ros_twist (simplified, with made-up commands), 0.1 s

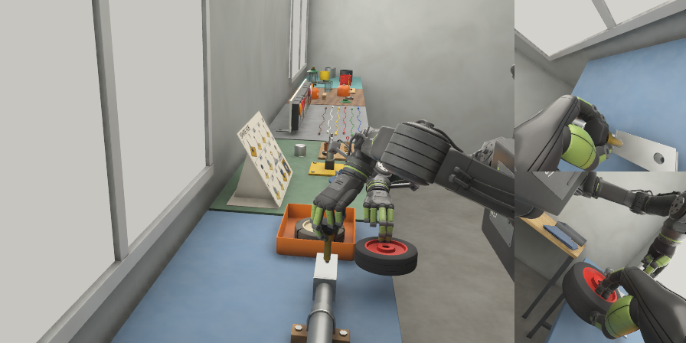R 330 -140 99, 1 52 -85, -1 85 52, 25, tips 15 34 123, 23 74 125, 6 75 125, -10 43 56, -22 42 51. L 470 27 180, 0 0 -100, -71 -70 0, 19, tips 15 -28 124, 24 -62 125, 6 -62 125, -10 -43 56, -22 -42 51. Base. Camera 451 1068 652, 17 -94 -30, -98 -18 1

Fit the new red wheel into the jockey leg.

right_twist: {linear: {x: 0.044, y: 0.005, z: -0.085}, angular: {x: 0.00, y: 0.00, z: 0.00}}
right_gripper: {position: 0.011}
right_thumb: {thumb_x: 0.000, thumb_y: 0.000, thumb_z: 0.000}
right_index: {index_x: 0.000, index_y: 0.000, index_z: 0.000}
right_middle: {middle_x: 0.000, middle_y: 0.000, middle_z: 0.000}
right_ring: {ring_x: 0.000, ring_y: 0.000, ring_z: 0.000}
right_little: {little_x: 0.000, little_y: 0.000, little_z: 0.000}
left_twist: {linear: {x: 0.000, y: 0.000, z: 0.000}, angular: {x: 0.00, y: 0.00, z: 0.00}}
left_gripper: {position: 0.004}
left_thumb: {thumb_x: 0.000, thumb_y: 0.000, thumb_z: 0.000}
left_index: {index_x: 0.000, index_y: 0.000, index_z: 0.000}
left_middle: {middle_x: 0.000, middle_y: 0.000, middle_z: 0.000}
left_ring: {ring_x: 0.000, ring_y: 0.000, ring_z: 0.000}
left_little: {little_x: 0.000, little_y: 0.000, little_z: 0.000}
cmd_vel: {linear: {x: 0.000, y: 0.000}, angular: {z: 0.00}}
